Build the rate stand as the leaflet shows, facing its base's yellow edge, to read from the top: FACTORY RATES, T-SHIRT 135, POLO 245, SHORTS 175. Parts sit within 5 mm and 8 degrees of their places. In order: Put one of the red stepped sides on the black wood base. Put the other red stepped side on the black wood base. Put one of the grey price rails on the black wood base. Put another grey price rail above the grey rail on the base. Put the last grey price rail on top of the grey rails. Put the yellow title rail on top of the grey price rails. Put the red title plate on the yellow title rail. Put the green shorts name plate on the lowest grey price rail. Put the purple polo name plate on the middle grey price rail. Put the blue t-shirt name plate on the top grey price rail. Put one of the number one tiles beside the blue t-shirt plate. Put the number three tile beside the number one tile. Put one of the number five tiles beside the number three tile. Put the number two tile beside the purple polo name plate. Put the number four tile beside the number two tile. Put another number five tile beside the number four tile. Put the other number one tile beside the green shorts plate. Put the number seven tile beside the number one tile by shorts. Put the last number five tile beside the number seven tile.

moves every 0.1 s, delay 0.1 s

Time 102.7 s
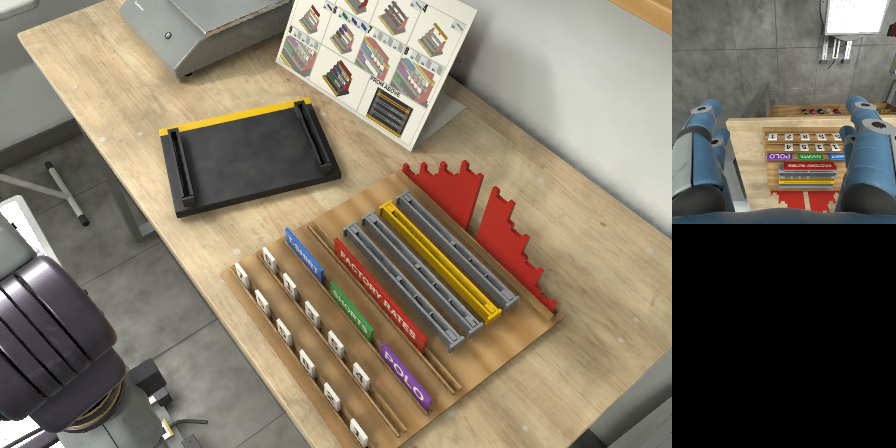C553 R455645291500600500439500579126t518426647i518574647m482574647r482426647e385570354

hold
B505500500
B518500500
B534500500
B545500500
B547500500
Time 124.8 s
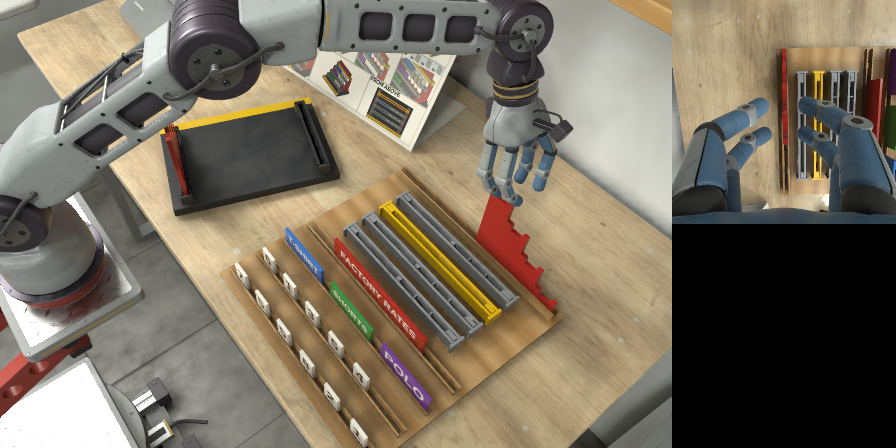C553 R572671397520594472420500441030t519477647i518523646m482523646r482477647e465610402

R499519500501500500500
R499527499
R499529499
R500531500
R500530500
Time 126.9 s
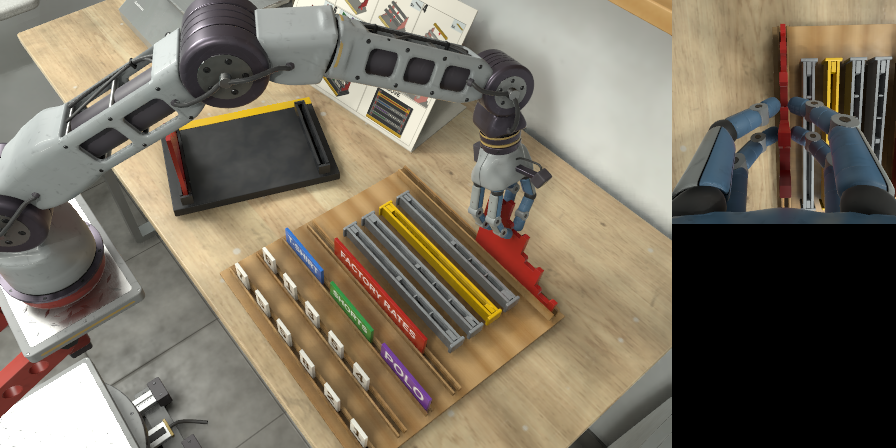C553 R572694397520594473420500441006t519490647i518512647m482512647r482490647e468613402

Rt500502499i500497499m500499499r500503499
R500501500t500511495i500484493m500486494r500515493
Rt500520490i500471485m500474486r500527484
Rt500524486i500465478m500466479r500534477
Rr500533478
Rm500468480
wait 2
R500489500
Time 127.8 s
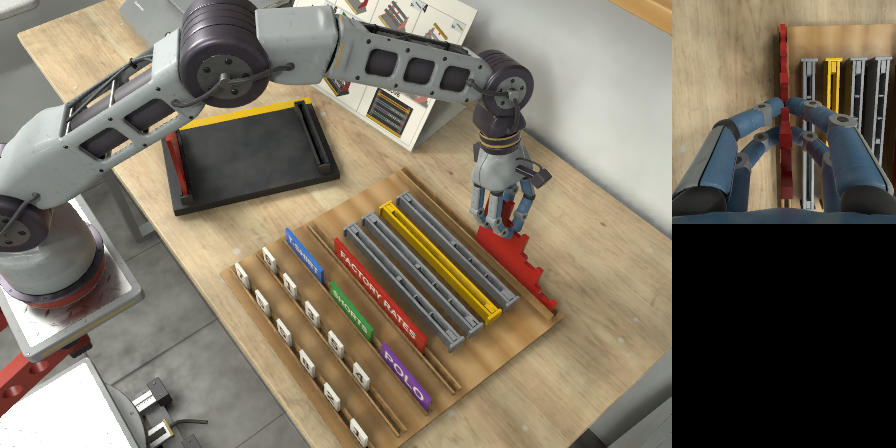C553 R572695397520594473420500441002t519493646i518510646m482510646r482492646e468614402

R499479501
R496475503500497501500
R493479506500493503500
R489482508500488505500
R486487510501484506500
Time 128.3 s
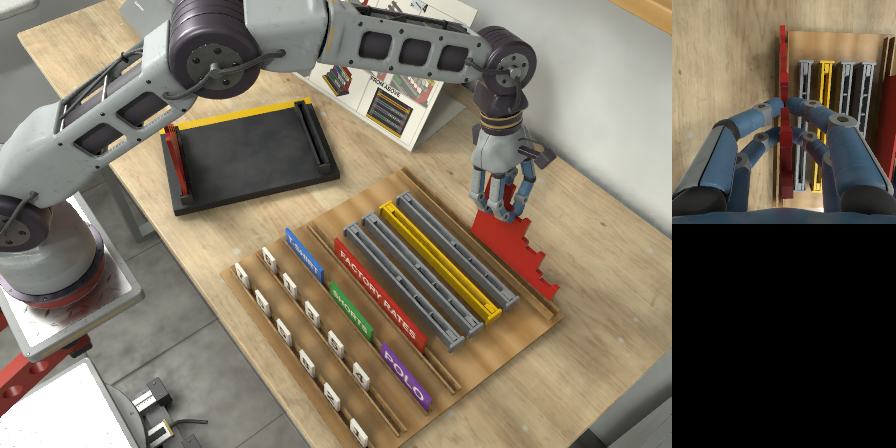C553 R569684399519595475426497433002t519493646i518510646m482510646r482492646e464609402

R484491512501483506500
R483492513501482506500
R482493513501481507500
R482493513502481506500
R482494513502482505500
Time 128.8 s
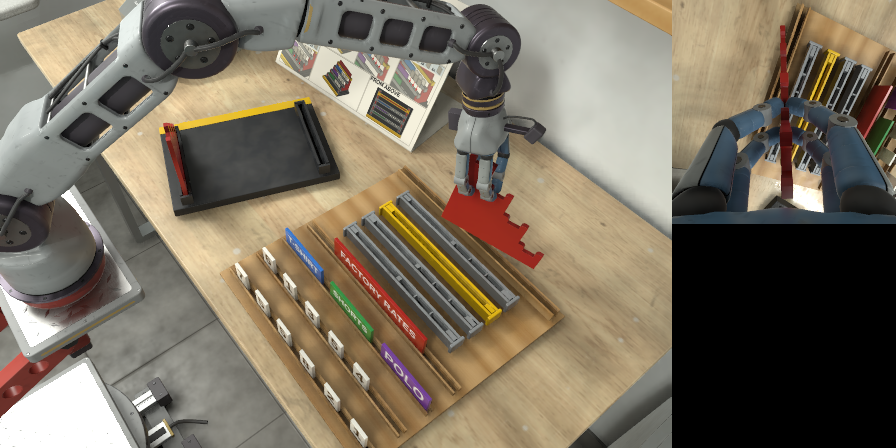C553 R559680406515597483454492412002t519493646i518510646m482510646r482492646e458601402

R482495513502482505500
R483496513502481505500
R483495513502481505500
R482495513502481505500
R482496513502481504500
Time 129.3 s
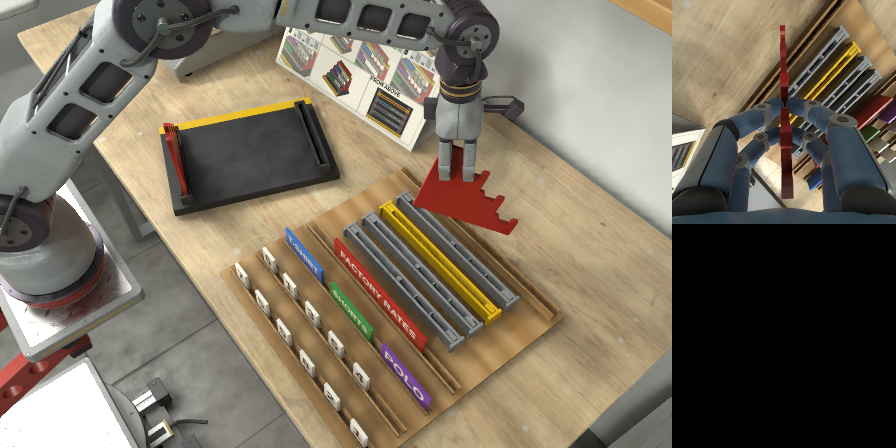C553 R551678413512599490484492402002t519493646i518510646m482510646r482492646e453596403

R482496513503482503500
R482497514503482503500
R482497513503481503500
R482497513503481503500
R482497513504481503500
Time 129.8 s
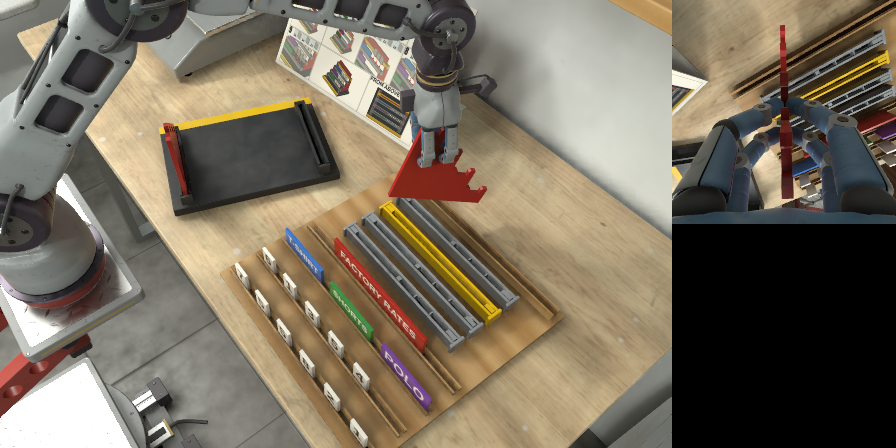C553 R540676421508600499523498403002t519493646i518510646m482510646r482492646e446589403

R482498514504481502500
R482498513504481502500
R482498513504481502500
R482498513504481501500
R482498513504481501500
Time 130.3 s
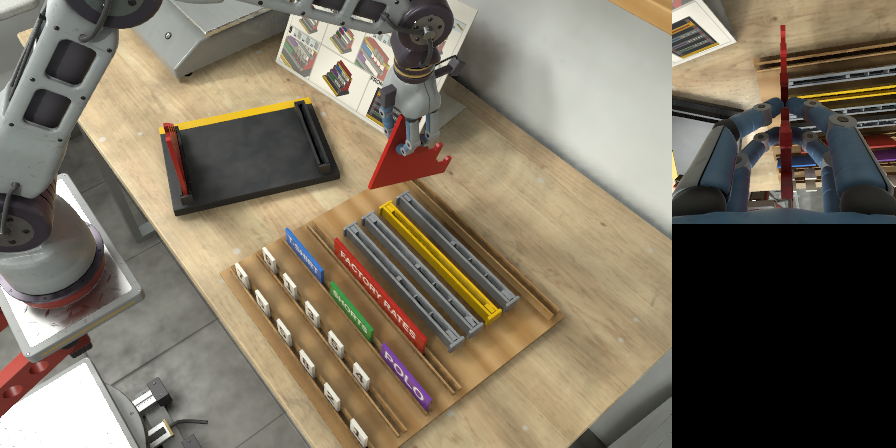C553 R530676429503600508556505417002t519493646i518510646m482510646r482492646e440585404

R482498513504481500500
R482499513504482500500
R482499513505482500500
R482499513505481500500
R482499513505481499500
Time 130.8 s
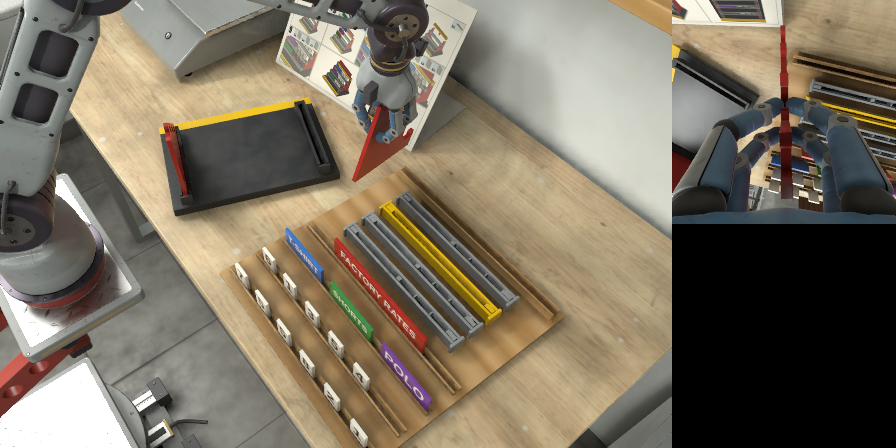C553 R521675435500599516579510439002t519493646i518510646m482510646r482492646e435582404

R482500514505481499500
R482500513505481499500
R482501513506482498500
R482501513506482498500
R482501513505482498500
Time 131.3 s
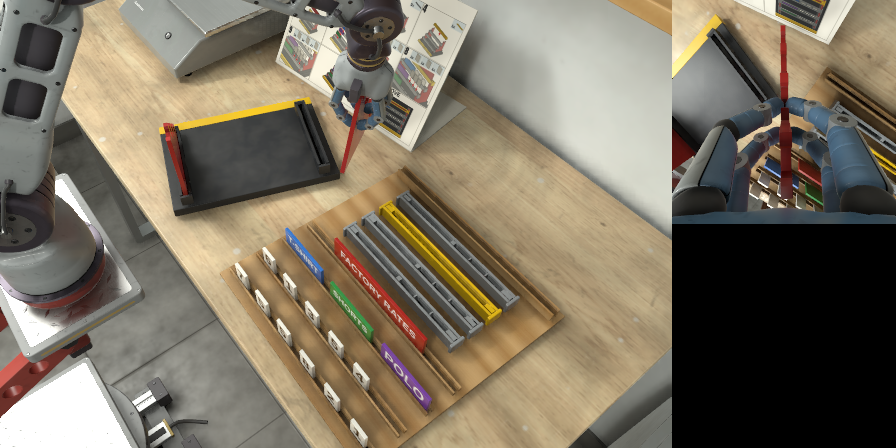C553 R510676443495597525596511475002t519493646i518510646m482510646r482492646e429578404

R482501513506482498500
R482502513506482497500
R483503513506481497500
R482504513506482496500
R483505512507483496500
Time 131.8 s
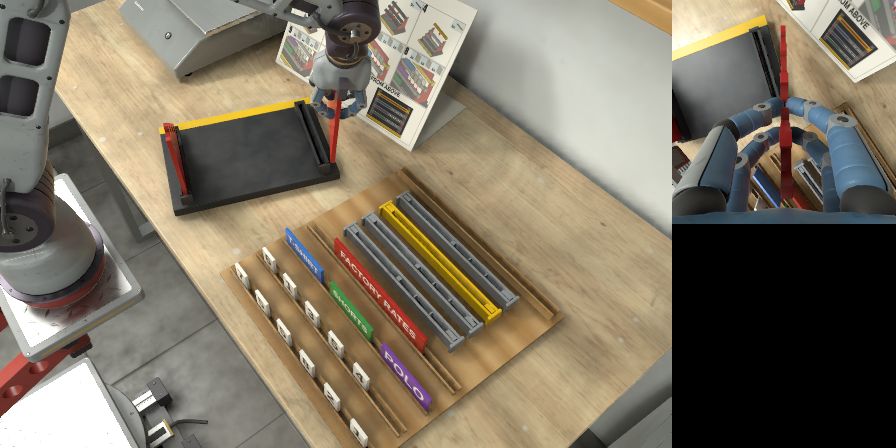C553 R500677451491594532599506510002t519493646i518510646m482510646r482492646e425576405

R483506512507483496500
R486510510505487497500
R489512508503492499500
R494508504
R498503501
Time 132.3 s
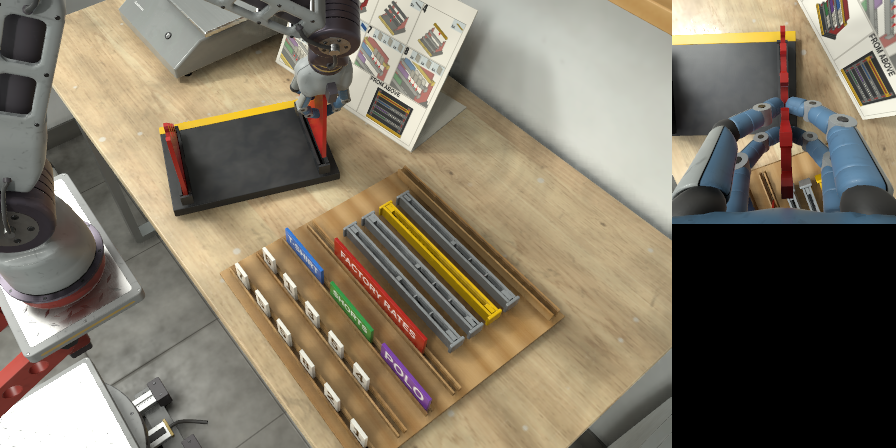C553 R494682456488592537595501530002t519493646i518510646m482510646r482492646e424576406

hold
hold
R500499500
R500500500500500499500
R499503500501500499500
R498506500501501499500
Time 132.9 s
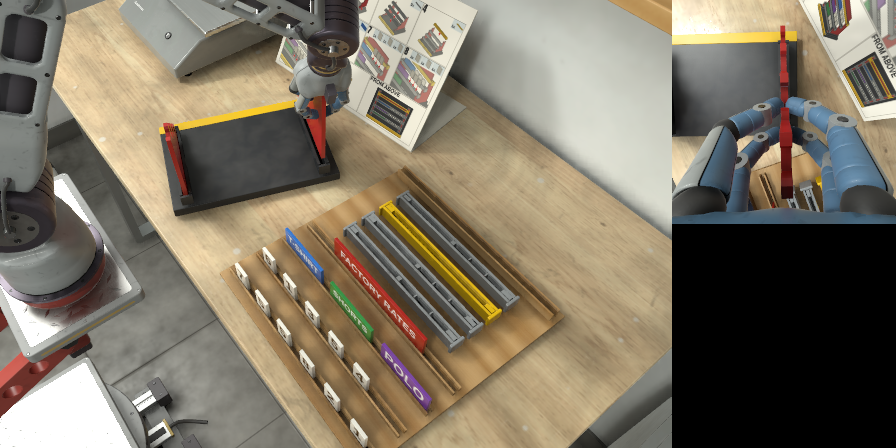C553 R493682456489592538595500530002t519493646i518510646m482510646r482492646e424576406

R499509499501501499500
R500510499
R501507498
R501503497
R500502498499500500500
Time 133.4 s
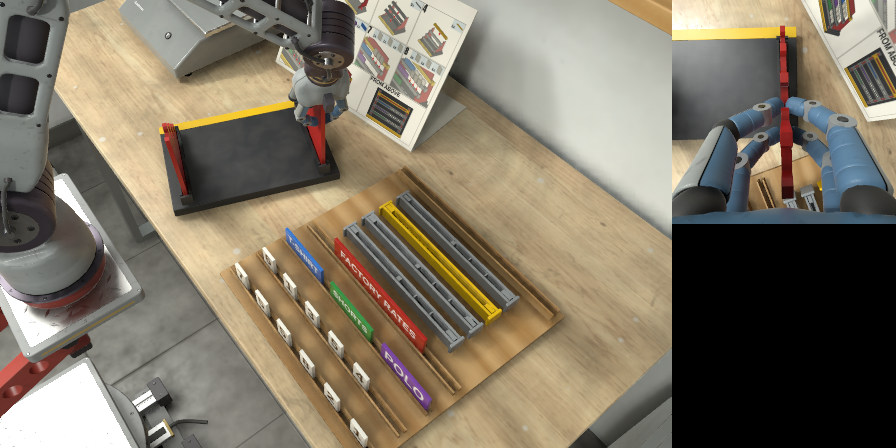C553 R493686455490592539596498529002t519493646i518510646m482510646r482492646e425577406

R499503501498500499500
R499505503497500499500
R499507503497500499500
R499509503
R499508503499500499500
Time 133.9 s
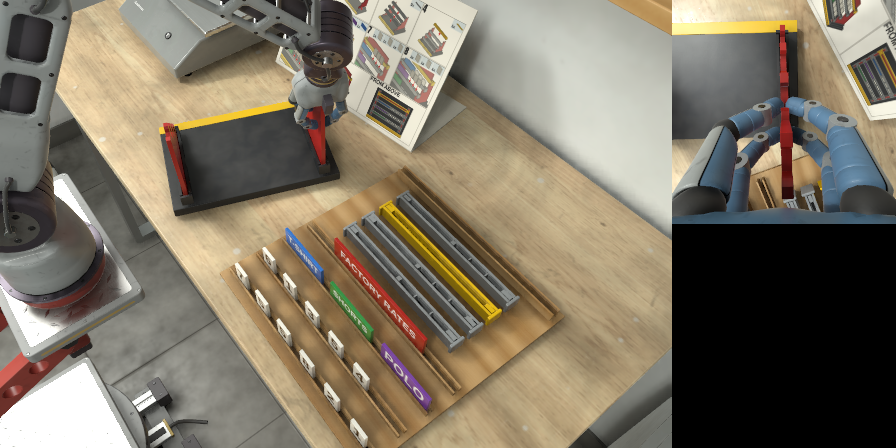C553 R493689456491593535596498529002t519493646i518510646m482510646r482492646e426577408

R500504502499500500500
hold
R500500500
hold
hold
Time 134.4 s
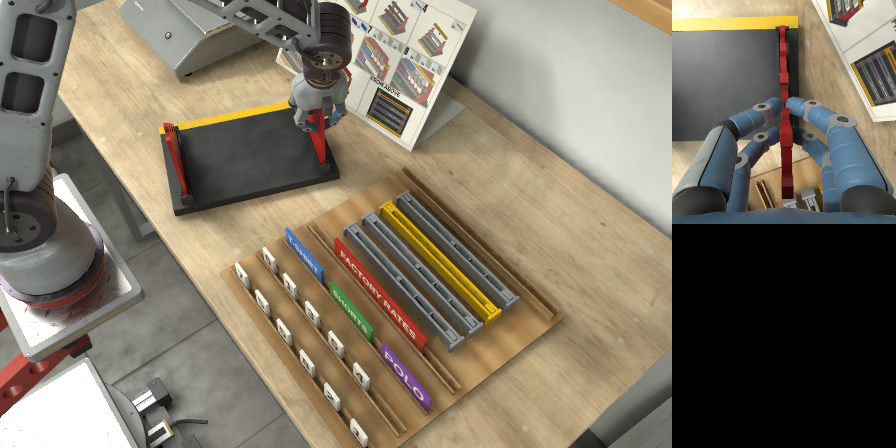C553 R493691457491594534596498529003t518492646i518511647m482511646r482491646e426578408

hold
hold
R500501500
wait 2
Rt500512494i500481491m500482491r500517491
Rt499500500i500499500m500499500r500501500
Rt500499500i500501500m500501500r500499500
hold
Rt500500499i500500499r500500499
Rt500499500i500500499m500501500
Rt500495500i500504500m500504500r500495500
Rt500490500i500509500m500509500r500490500
Rt500492500
Ri500504500m500504500r500495500
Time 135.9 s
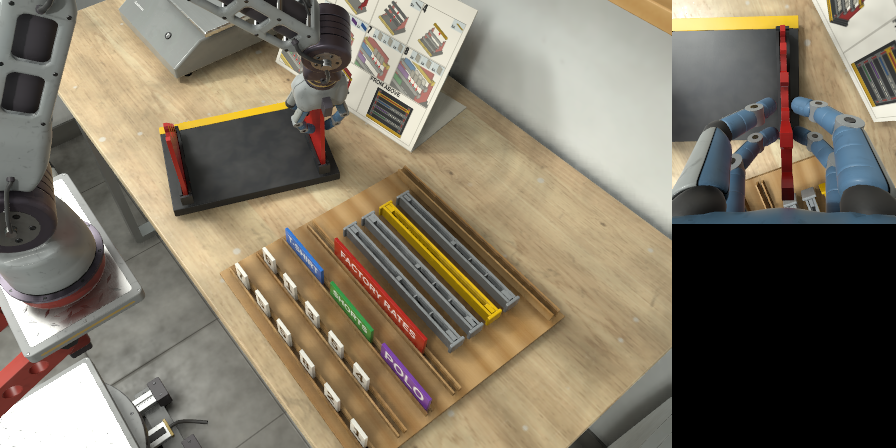C553 R493691457491594534596498529022t518482646i518519646m482519646r482483646e427578408

Rm500500501
Ri500499500m500499500
R500495500m500499500
R500487500
R500479500
R500476500
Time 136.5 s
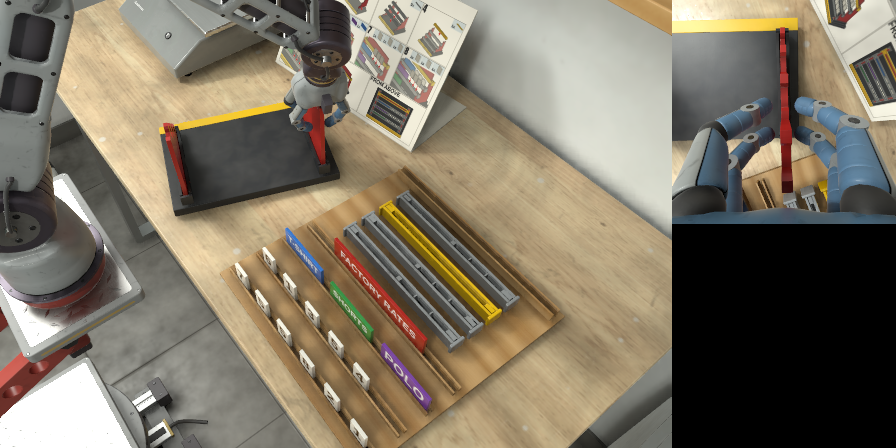C553 R493688457491594534596498529023t518481646i518519646m482519647r482481646e424576407

R500472500
R501468500
R502468498r500499500
R506472495499499500500
R515481487498498499500
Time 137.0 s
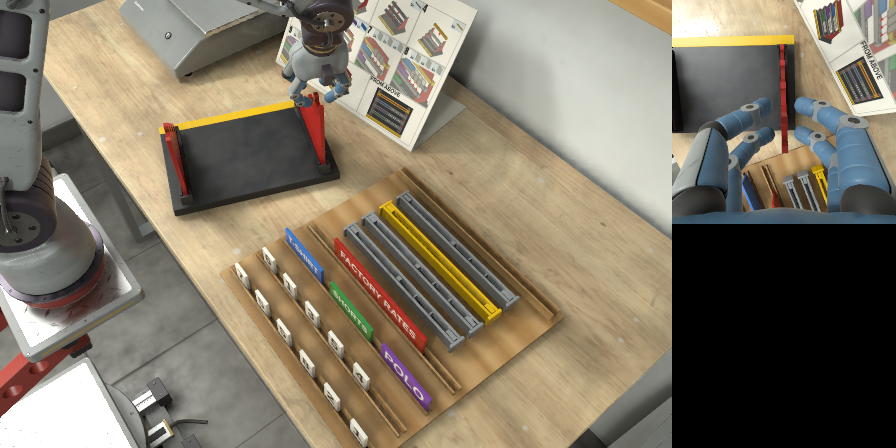C553 R493672456491594534596498529023t518481646i518519646m482519647r482481646e418573405

R527491477497497498500
R535501470496495497500
R537507467495495497500
R538511466494495497500
R538513467494495497500
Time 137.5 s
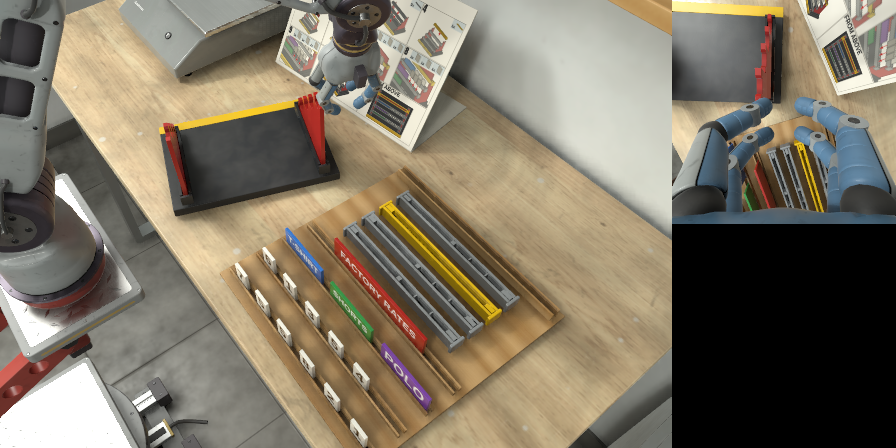C553 R509670442493596527593497536023t518481646i518519646m482519647r482480646e429578403

R538515468495495497500
R537517467495495497500
R536519468494495497500
R535521469494495497500
R535523469494495497500
